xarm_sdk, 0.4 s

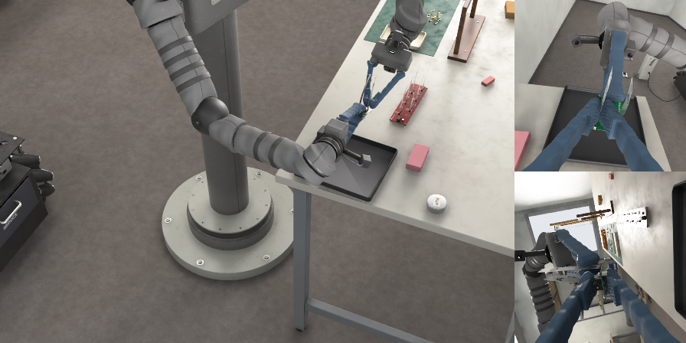R 572 -45 952, -21 97 -13, 2 -13 -99, 11. L 579 -3 962, 18 -89 -43, -98 -21 2, 0. Camera 1344 -1219 2217, -48 49 -73, 74 67 -4
right.set_servo_cartesian([572.2, -45.4, 951.5, -97.4, 0.6, 12.0])
right.set_gripper_position(77)
left.set_servo_cartesian([578.6, -2.6, 961.9, 177.3, -64.7, -75.4])
left.set_gripper_position(0)

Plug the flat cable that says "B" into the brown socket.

right.set_servo_cartesian([571.3, -42.5, 956.4, -96.4, 0.0, 12.3])
right.set_gripper_position(0)
left.set_servo_cartesian([576.2, -1.2, 963.8, 177.0, -64.3, -75.1])
left.set_gripper_position(1)
